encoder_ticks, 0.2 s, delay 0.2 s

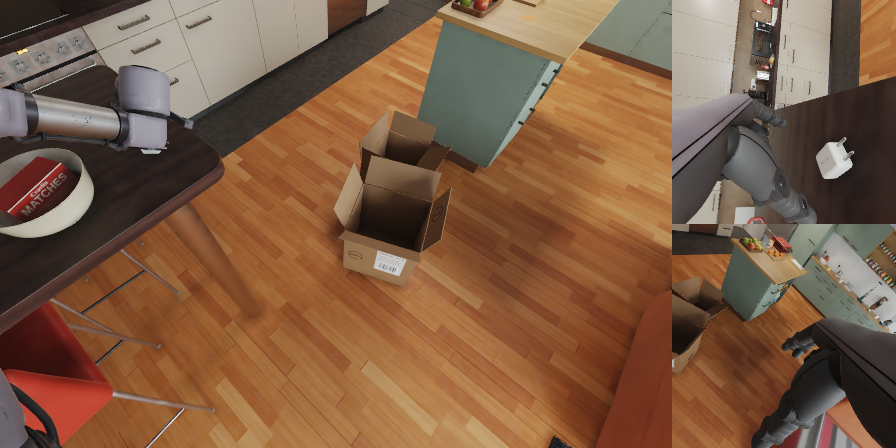R joints 83 30 65 -157 114 167, 619 -400 334, 0 0 -100, 100 0 0, 96, tips 15 -12 123, 26 105 124, 5 106 125, -16 106 122, -40 102 103. L joints -43 124 92 50 -59 75, 496 707 83, -32 56 -77, -79 -60 -10, 71, tips 15 12 123, 26 -105 125, 5 -43 74, -11 -40 66, -27 -37 60. Torso joints 661. Base. Camera 220 34 550, 47 26 -84, 49 -87 0
2997,2394,2792,256,3348,3944,96,15,-12,123,26,105,124,5,106,125,-16,106,122,-40,102,103,1557,3454,3092,2618,1381,2906,71,15,12,123,26,-105,125,5,-43,74,-11,-40,66,-27,-37,60,661,0,0,2048

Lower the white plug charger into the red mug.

2997,2394,2792,256,3348,3944,96,15,-12,123,26,105,124,5,106,125,-16,106,122,-40,102,103,1514,3461,3079,2610,1402,2937,57,15,0,124,25,-95,126,5,-43,75,-11,-40,66,-27,-38,60,661,0,0,2048
